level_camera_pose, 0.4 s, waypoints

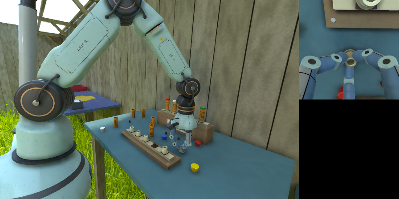R 144 316 512, 0 100 -1, -19 1 98, 11, tips 0 -11 145, 13 7 146, -13 6 145. Base. Camera 346, 1 22 97, 100 -2 0
R536579378500600499481501598011t500500500i500500500m500500500 B500500500

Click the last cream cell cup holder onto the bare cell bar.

R518570381500600499481501598018t500522485i470483476m530484477
